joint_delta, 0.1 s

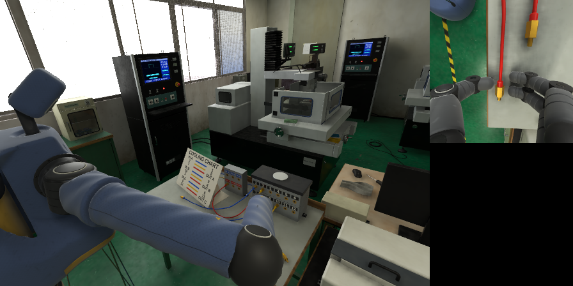R joints 81 76 -108 107 -64 -10 119, 571 -583 856, 0 0 -100, 100 0 0, 25, tips 0 -25 159, 15 23 160, -15 23 160. Torso joints 837. Base. Camera -15 -938 1787, 67 63 -40, 66 -74 -7

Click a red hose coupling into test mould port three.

R500501500501500500500498t500503500i500498500m500498500
